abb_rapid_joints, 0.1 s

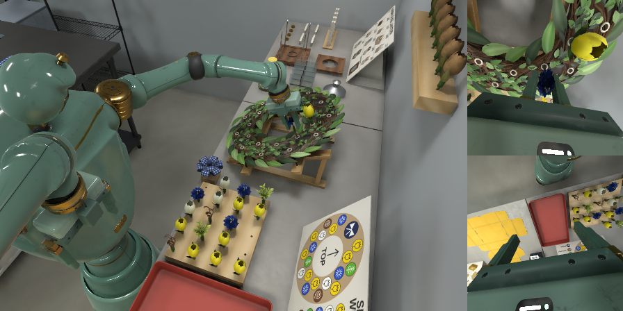R joints 133 42 -79 116 -100 137 -148, 307 -165 432, 0 0 -100, 0 100 0, 110. L joints 83 69 -67 83 105 -90 -50, 568 491 221, 43 0 -90, 90 1 43, 26. Torso joints 357. Base. Camera 662 -338 971, -24 62 -75, 94 35 -1
T_ROB_R: MoveAbsJ [132.9,42.1,-78.9,116.0,-99.6,137.0,-148.3], vmax, fine, tool0;
T_ROB_R: g_MoveTo 110.0;
T_ROB_L: MoveAbsJ [82.8,68.9,-66.6,82.8,104.6,-89.6,-50.3], vmax, fine, tool0;
T_ROB_L: g_MoveTo 26.2;
Set_torso [356.8];
Set_base [0.0,0.0,0.0];

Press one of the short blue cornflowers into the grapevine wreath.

T_ROB_L: MoveAbsJ [82.2,68.4,-66.7,82.2,104.0,-88.8,-50.7], vmax, fine, tool0;
T_ROB_L: g_MoveTo 20.5;
